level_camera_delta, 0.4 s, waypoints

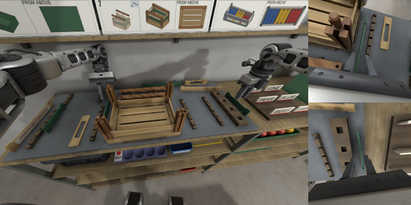R 438 341 392, 0 100 0, 96 0 27, 28. L -243 346 393, 6 86 -51, -99 0 -13, 27. Base. Camera 423, 0 70 71, 100 0 0

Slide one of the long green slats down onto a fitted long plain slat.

R507509502500508500500 L500500500500500500500 B500500500
